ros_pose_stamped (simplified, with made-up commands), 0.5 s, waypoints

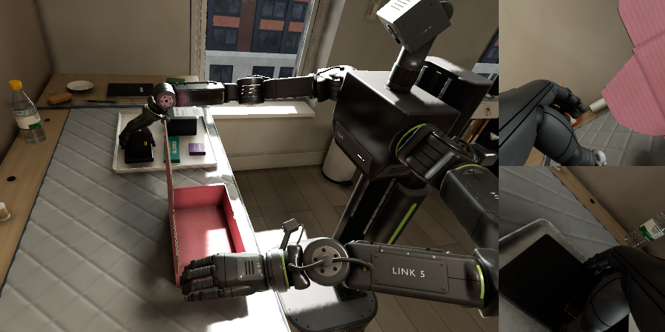R 734 -310 35, 0 0 -100, 100 5 0, 81, tips 13 -9 103, 18 92 103, 3 90 105, -11 89 102, -24 84 88. L 612 326 187, 49 -29 -82, -86 0 -51, 53, tips 12 -6 105, 18 -72 105, 3 -72 105, -10 -73 102, -23 -74 92. Base. Camera 672 596 644, -29 -74 -60, -95 27 13
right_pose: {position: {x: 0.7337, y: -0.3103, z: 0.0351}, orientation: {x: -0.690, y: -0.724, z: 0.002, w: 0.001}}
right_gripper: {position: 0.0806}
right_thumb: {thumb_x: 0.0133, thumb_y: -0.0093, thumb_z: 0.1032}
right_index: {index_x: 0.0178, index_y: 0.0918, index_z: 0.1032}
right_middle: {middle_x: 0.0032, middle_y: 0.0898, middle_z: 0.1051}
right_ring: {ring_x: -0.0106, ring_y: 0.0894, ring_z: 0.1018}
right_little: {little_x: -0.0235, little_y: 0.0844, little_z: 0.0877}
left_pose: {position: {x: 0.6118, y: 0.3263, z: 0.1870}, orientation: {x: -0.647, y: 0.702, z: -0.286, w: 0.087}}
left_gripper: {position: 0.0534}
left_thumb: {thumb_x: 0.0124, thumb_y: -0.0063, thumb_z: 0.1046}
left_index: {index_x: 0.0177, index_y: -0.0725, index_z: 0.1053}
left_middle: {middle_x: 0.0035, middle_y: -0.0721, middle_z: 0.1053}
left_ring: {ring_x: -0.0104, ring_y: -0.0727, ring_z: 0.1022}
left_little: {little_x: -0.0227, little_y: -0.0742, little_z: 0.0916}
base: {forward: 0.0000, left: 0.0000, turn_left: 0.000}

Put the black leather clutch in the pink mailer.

right_pose: {position: {x: 0.6606, y: -0.2493, z: 0.0943}, orientation: {x: -0.698, y: -0.716, z: 0.001, w: 0.000}}
right_gripper: {position: 0.0743}
right_thumb: {thumb_x: 0.0104, thumb_y: -0.0010, thumb_z: 0.1041}
right_index: {index_x: 0.0177, index_y: 0.0833, index_z: 0.1060}
right_middle: {middle_x: 0.0041, middle_y: 0.0831, middle_z: 0.1064}
right_ring: {ring_x: -0.0099, ring_y: 0.0840, ring_z: 0.1030}
right_little: {little_x: -0.0235, little_y: 0.0852, little_z: 0.0875}
left_pose: {position: {x: 0.6106, y: 0.3265, z: 0.1879}, orientation: {x: -0.647, y: 0.702, z: -0.286, w: 0.087}}
left_thumb: {thumb_x: 0.0129, thumb_y: -0.0068, thumb_z: 0.1047}
left_index: {index_x: 0.0177, index_y: -0.0726, index_z: 0.1053}
left_middle: {middle_x: 0.0034, middle_y: -0.0720, middle_z: 0.1053}
left_ring: {ring_x: -0.0104, ring_y: -0.0725, ring_z: 0.1022}
base: {forward: -0.0001, left: -0.0001, turn_left: 0.000}
